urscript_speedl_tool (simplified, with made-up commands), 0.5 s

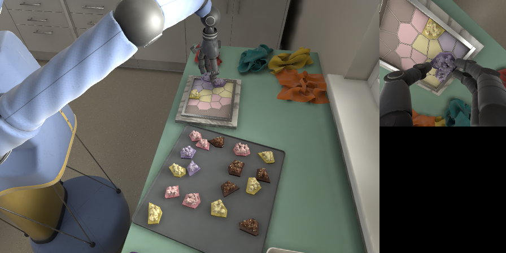R 63 735 1021, 0 100 -1, -35 0 94, 51, tips 0 -37 176, 15 36 178, -15 36 178. Base. Camera 835, -2 73 69, 100 3 0

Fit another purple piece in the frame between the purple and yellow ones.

speedl(in_tool([-0.013, 0.019, 0.041, 0.00, 0.00, 0.04]), a=5)
rq_move(194)
set_thumb([0.000, 0.000, 0.000])
set_index([0.000, 0.000, 0.000])
set_middle([0.000, 0.000, 0.000])
set_base([0.000, 0.000, 0.002])
